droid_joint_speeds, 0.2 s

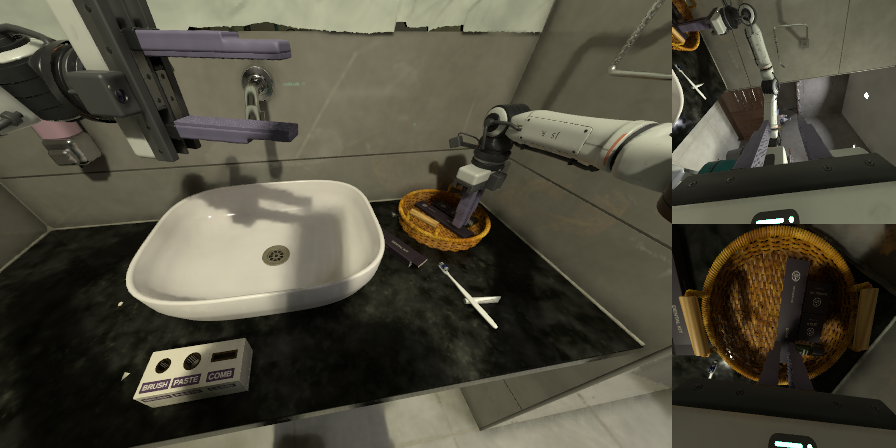R joints 102 35 -114 47 -71 85 -17, 608 -381 796, 0 0 -100, 44 -90 0, 13. L joints 101 54 -83 101 0 59 17, 378 30 1147, -28 -96 -1, 0 -1 100, 50. Torso joints 207. Base. Head -4 40. Camera 155 -6 1186, 76 -5 -64, -7 -100 0

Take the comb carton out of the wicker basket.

[-0.07, 0.01, 0.00, 0.02, -0.02, -0.08, 0.01, 0.90, 0.00, 0.00, 0.00, 0.00, 0.00, 0.00, 0.00, 0.61, 0.000, 0.000, 0.000, 0.00, 0.00, 0.00]
